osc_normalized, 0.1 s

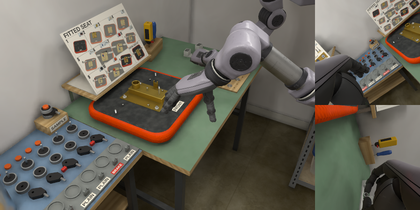R 165 -431 67, -41 -55 -73, 63 -75 21, 0, tips 16 35 108, 22 57 110, 5 44 72, -11 40 64, -27 38 58. L 475 324 399, 6 6 -100, -74 67 0, 96, tips 15 12 123, 26 -105 124, 5 -106 125, -16 -106 122, -40 -102 103. Base. Camera 681 890 893, -16 -77 -62, -97 22 -3

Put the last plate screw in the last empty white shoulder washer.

[0.069, 0.060, 0.016, 0.087, -0.048, 0.062, 1.00, 0.000, 0.000, 0.000, 0.000, 0.000, 0.000, 0.000, 0.000, 0.000, 0.000, 0.000, 0.000, 0.000, 0.000, 0.000, 0.000, 0.000, 0.000, 0.000, 0.000, 0.000, -1.00, 0.000, 0.000, 0.000, 0.000, 0.000, 0.000, 0.000, 0.000, 0.000, 0.000, 0.000, 0.000, 0.000, 0.000, 0.000, 0.000, 0.000, 0.000]
